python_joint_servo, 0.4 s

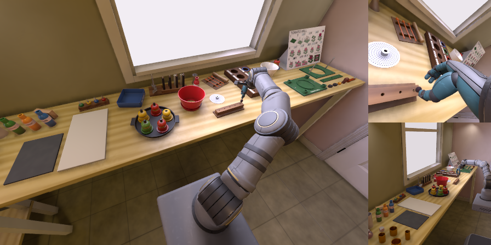R joints -106 -53 -126 61 -50 48 17, 496 -434 107, 0 1 -100, 75 -67 -1, 28, tips 13 19 104, 20 59 105, 5 59 105. Torso joints 494. Base. Camera 12 129 614, 61 -24 -76, -36 -93 0
arm.servo_j([-1.849, -0.923, -2.206, 1.063, -0.880, 0.829, 0.303])
arm.gripper.move(0.028)
arm.move_thumb(0.013, 0.019, 0.104)
arm.move_index(0.020, 0.059, 0.105)
arm.move_middle(0.005, 0.059, 0.105)
torso.move(0.494)
base.move(0.000, 0.000, 0.000)

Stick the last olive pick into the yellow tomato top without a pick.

arm.servo_j([-1.854, -0.937, -2.221, 1.055, -0.893, 0.808, 0.315])
